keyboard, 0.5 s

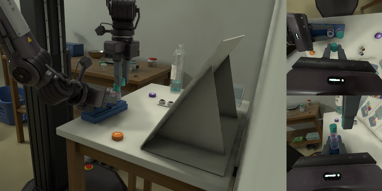R -97 242 685, 51 37 78, 83 0 -55, 26. L -58 177 679, 0 100 0, 61 0 79, 22. Base. Camera 289, 2 31 95, 100 -5 0

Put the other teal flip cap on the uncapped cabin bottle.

R> d6 w9 x26 L> x22
